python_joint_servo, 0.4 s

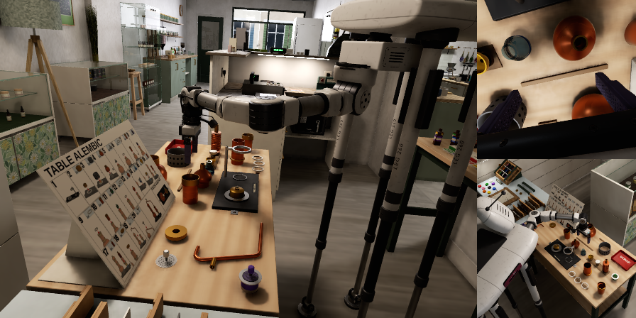R joints -22 85 91 95 95 89 130, 728 -229 104, 0 0 -100, 38 93 0, 110. Torso joints 666. Base. Camera 922 867 511, -31 -88 -35, -95 31 6
arm.servo_j([-0.390, 1.488, 1.593, 1.653, 1.659, 1.555, 2.266])
arm.gripper.move(0.110)
torso.move(0.666)
base.move(0.000, 0.000, 0.000)

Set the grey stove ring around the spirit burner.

arm.servo_j([-0.094, 1.503, 1.578, 1.346, 1.638, 1.547, 2.277])
